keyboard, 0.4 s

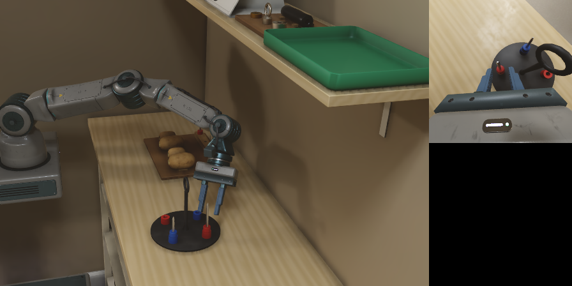R 13 792 1261, -17 83 -54, -95 0 30, 34. Camera 875, 2 43 90, 100 -4 0

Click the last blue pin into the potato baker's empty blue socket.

> d2 r21 w85 i1 q12
